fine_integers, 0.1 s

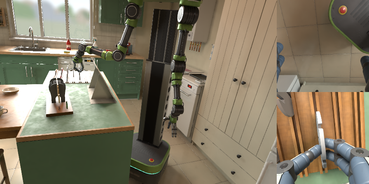R 187 -712 980, -25 -5 -97, -68 72 14, 0, tips 0 -9 145, 12 8 146, -12 8 147. L 145 266 629, 8 6 -100, -82 -56 -10, 126, tips 0 75 145, 12 -74 147, -12 -74 147. Base. Camera 1456 514 1427, -86 -39 -34, -44 89 9
18654,-71184,98048,10866,-26781,-672,0,0,-888,14479,1151,829,14640,-1152,804,14691,14464,26553,62856,-27026,14247,-679,12610,0,7517,14543,1151,-7408,14653,-1152,-7408,14653,0,0,0

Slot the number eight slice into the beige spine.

18643,-71211,98299,10863,-26781,-667,0,0,1435,13099,1151,-1055,13679,-1151,-1167,13644,14455,26556,62853,-27031,14249,-678,12610,0,7519,14543,1151,-7410,14652,-1151,-7410,14652,-6,-8,-1
